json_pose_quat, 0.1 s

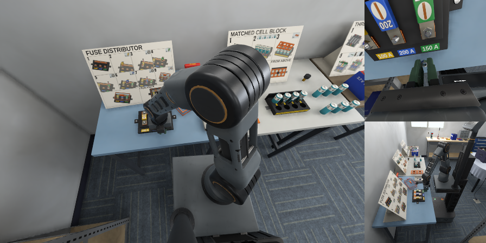R 313 238 48, -1 0 -100, 6 -100 0, 12. Base. Head -4 60. Camera 6 162 649, 50 -3 -87, -7 -100 0
{"arm": {"position": [0.313, 0.238, 0.048], "rotation": [0.000, 1.000, 0.030, -0.004], "gripper": 0.012}, "base": [0.000, 0.000, 0.000], "head": [-0.068, 1.048]}

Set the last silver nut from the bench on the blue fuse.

{"arm": {"position": [0.345, 0.263, 0.065], "rotation": [0.001, 1.000, 0.030, -0.005], "gripper": 0.000}, "head": [-0.066, 1.047]}
